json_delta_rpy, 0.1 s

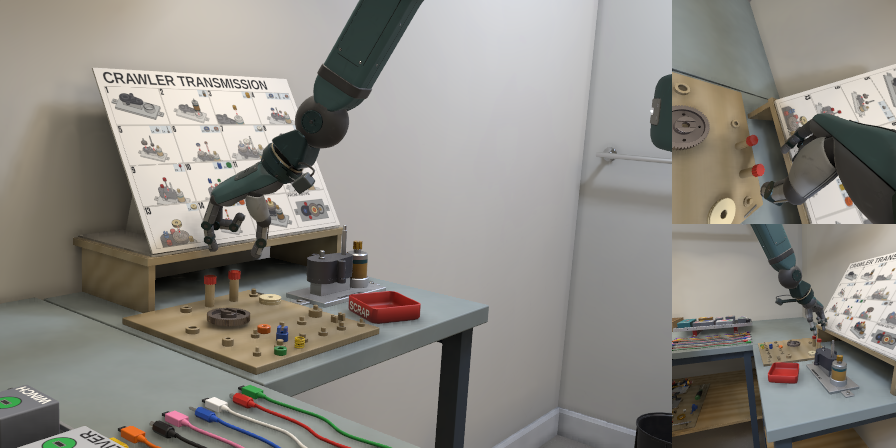R 723 17 95, 15 -22 -96, 95 32 7, 32, tips 15 14 124, 15 79 126, 6 43 74. Base. Camera 125 1036 336, 39 -91 -17, -92 -40 5

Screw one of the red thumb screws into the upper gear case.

{"arm": {"position": {"x": -0.5, "y": 0.1, "z": -2.9}, "grip": 0.16, "thumb": {"thumb_x": 0.0, "thumb_y": -0.9, "thumb_z": 0.1}}}
